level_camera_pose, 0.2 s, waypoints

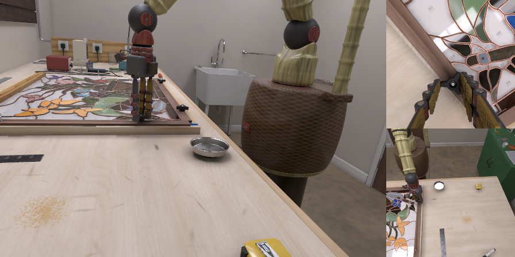R -147 244 832, 0 100 0, 36 0 93, 39. Camera 1209, 3 32 95, 100 -9 0
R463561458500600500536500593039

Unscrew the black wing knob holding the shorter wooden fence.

R464560459500600500488500599031
